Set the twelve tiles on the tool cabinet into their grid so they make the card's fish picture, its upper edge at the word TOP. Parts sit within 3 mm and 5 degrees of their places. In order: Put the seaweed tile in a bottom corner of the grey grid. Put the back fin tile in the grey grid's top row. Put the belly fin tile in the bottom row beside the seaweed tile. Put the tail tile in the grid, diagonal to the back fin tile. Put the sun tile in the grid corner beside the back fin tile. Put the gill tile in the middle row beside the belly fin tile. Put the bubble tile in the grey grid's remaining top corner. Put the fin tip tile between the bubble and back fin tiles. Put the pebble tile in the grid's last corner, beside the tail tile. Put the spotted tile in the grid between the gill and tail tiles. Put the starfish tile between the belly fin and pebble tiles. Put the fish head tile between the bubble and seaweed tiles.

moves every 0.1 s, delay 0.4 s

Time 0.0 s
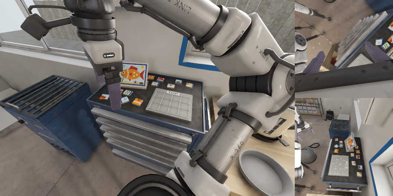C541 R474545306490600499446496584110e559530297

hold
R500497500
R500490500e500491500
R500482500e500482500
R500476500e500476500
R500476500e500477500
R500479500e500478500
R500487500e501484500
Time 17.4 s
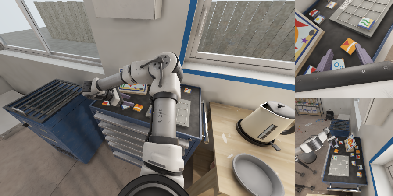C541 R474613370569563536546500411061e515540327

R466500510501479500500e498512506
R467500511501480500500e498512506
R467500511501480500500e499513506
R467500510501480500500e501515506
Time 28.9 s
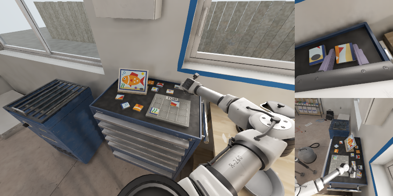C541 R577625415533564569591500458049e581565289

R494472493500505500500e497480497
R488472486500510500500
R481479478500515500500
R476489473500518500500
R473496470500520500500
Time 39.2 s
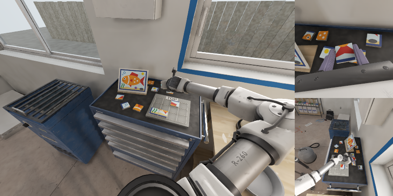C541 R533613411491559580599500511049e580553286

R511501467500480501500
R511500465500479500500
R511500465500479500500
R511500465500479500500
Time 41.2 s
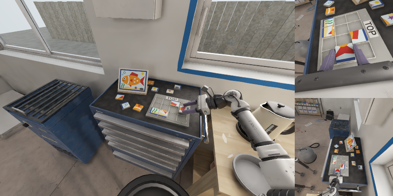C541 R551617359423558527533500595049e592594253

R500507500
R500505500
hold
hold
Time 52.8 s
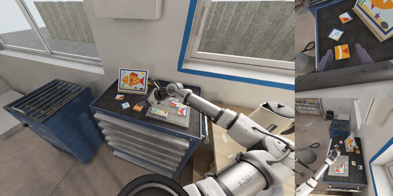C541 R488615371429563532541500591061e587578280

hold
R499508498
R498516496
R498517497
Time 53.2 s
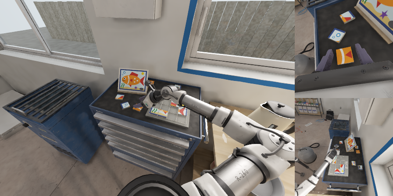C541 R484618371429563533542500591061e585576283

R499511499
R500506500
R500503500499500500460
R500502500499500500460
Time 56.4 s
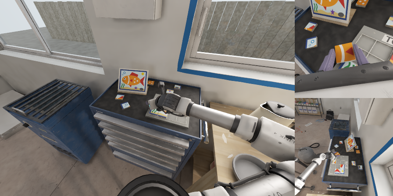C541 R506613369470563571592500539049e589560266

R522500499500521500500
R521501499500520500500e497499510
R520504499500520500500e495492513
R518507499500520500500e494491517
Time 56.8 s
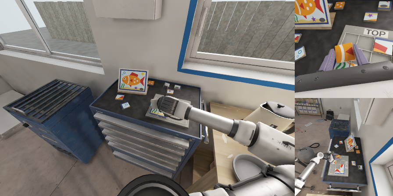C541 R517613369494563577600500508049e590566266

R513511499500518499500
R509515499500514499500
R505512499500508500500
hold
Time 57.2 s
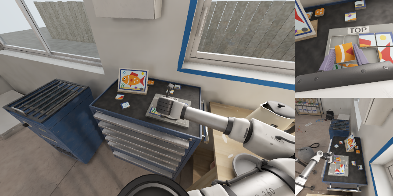C541 R524613369513563577599501483049e589565269

hold
hold
R499502499
R499504497500500499500
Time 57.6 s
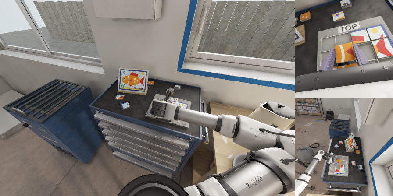C541 R528618369526563573594500467049e587567276

R499506497
R499507499
R500506500
R500504500
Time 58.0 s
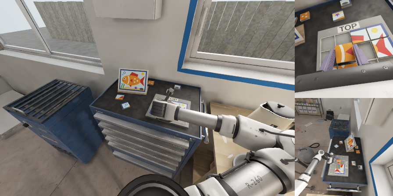C541 R527619368526563573594500467049e587567276

hold
hold
R500500500500500500510
R500500500500500500507
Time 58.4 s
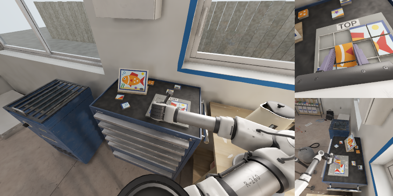C541 R527621368526562573594499467049e587568277

hold
hold
hold
hold
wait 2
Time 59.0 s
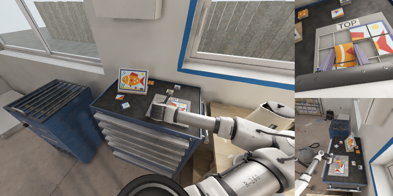C541 R527621368526562574594500467058e587569277

R500491500500500500505
R498483500500499501500
R488478501500495501500e498487499
R475480503500491500500e495486507
R460488506500486500500e491490517
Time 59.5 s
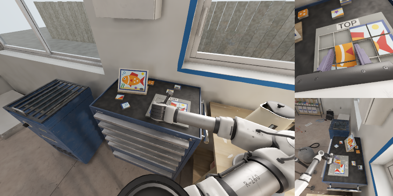C541 R527621368526563573594500467056e587569277

R450496507500483500500
R445500508501482500500
R444500508501482500500
R445500507500482500500e485501529
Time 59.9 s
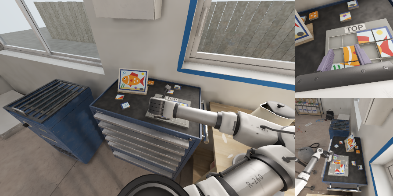C541 R520613369520563575597500475056e586564277

R445500507500482500500e483499529
R445500507501482500500e483500528
R445500507501482501500e481504528
R449504506500482501500e483505524
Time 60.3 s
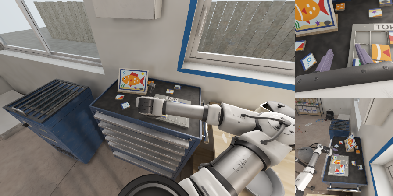C541 R498613372500562578600500500061e581564288

R456508505500482500500e487507519
R467513504500484500500e491510513
R478515503500488501500e497511507
R489511501500493501500
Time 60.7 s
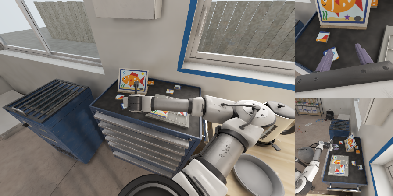C541 R475613374480562576597500525061e574564300

R497504500501497500500
hold
hold
R500507500
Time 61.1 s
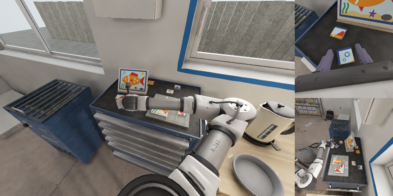C541 R463618376465562571590501544061e569568307

R499514499
R499515499
R500510499
R501505500
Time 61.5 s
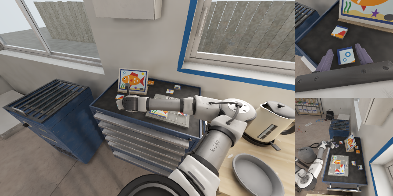C541 R463619375464561571589500545061e569569307

R501503500500499500460
R500502500500499500460
R500502500500500500460
hold
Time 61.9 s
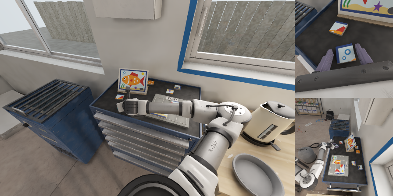C541 R463624375464561571589500545061e569573307

R500500500500500500460
R500500500500500500490
R500500500500500500490
R500500500500500500490
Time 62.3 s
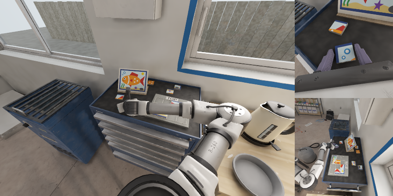C541 R463625375464561570589500546051e570574307

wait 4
R500490500
R502480500500501500500e501481497
R511473501500504500500
R521473503500509500500
R534480506500514500500
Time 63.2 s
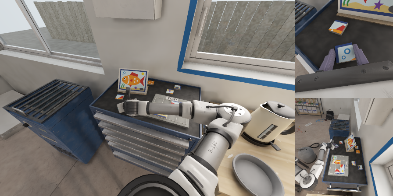C541 R463625375464561570589500546049e570574307

R544490508500517500500e512493483
R548497508500518500500e513495482
R549499508500518500500e511497483
R548500508500518500500e511499484
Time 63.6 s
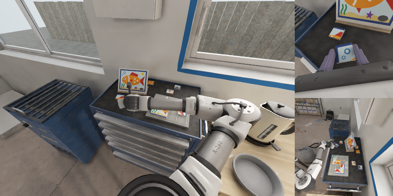C541 R467615376468561572592500540049e571567304

R549500508500518500500e508500486
R549500508500519500500e507499488
R548500508500519500500
R544502507500518500500
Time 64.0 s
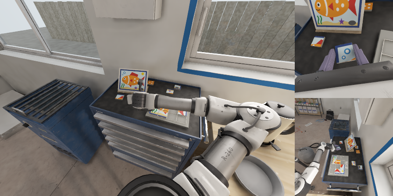C541 R486613379487561578599500517049e576565297

R538505506500517499500
R529511504500516499500
R519514503500513500500
R509510502500507500500
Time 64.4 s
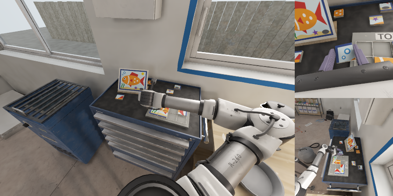C541 R508613383510561578599501487049e580565291

R503504500
hold
R500500500500500500500
hold
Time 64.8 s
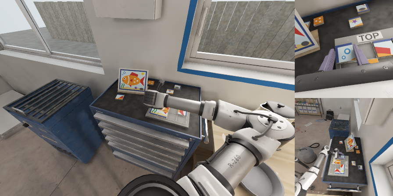C541 R519617385525561575595500468049e580568292

R500503500
R500506500
R500509500500500499500e499501502
R500509500
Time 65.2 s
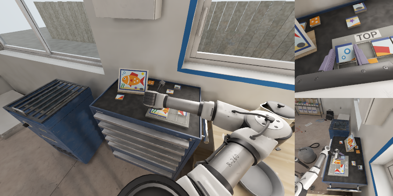C541 R519618385526561575594500467049e580568293

R500506500
R500503500
hold
hold
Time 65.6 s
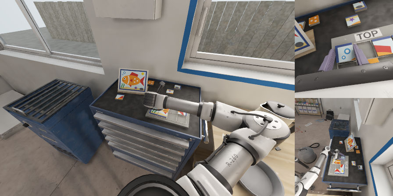C541 R519620385526561575594500467049e579568293

R500501500500500500510
R500501500500500500507
hold
hold
hold
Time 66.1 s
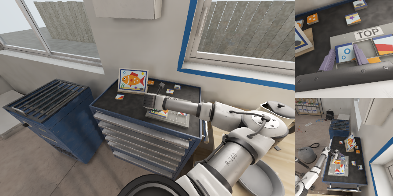C541 R519621385527561575594499467049e579569293

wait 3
R500491500500500501505
R498482500
R487477502500499500500
R473480504500498500500
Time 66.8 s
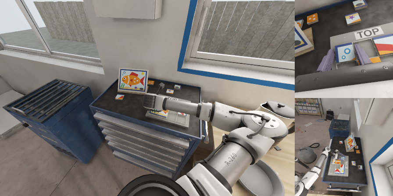C541 R519621385526561575594499467056e579569293

R457488508500497500500e477492531
R447495510500496500500e469496539
R441499511500496500500e464499542
R441500510501496500500e461502540
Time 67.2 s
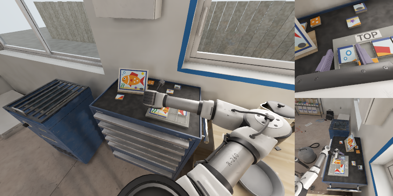C541 R517616385526561575595500467061e578566294

R441500510501496500500e459502537
R441500510501496500500
R441500510500495500500
R442501510500495500500
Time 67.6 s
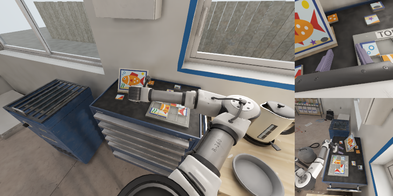C541 R497613389522561576596500472061e567565308

R446504509500496500500
R453508508501496500500
R465513506501496500500
R477515504500497501500
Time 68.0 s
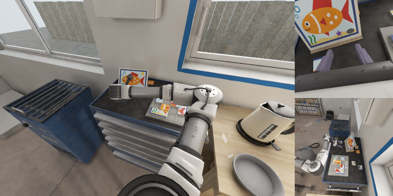C541 R473612393518561578598500478061e550566323

R488510502500498501500
hold
hold
hold
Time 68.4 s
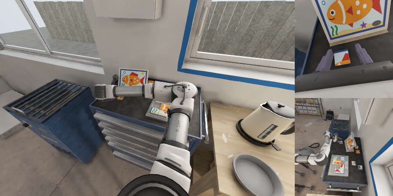C541 R453616396513560579599500484061e533570331

hold
R501507501
R501514501
R501515501
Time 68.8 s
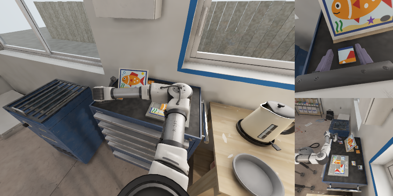C541 R450618396512560579599500485061e532570332

R500510500
R500506500
R500503500500500500460
R500501500500500500460
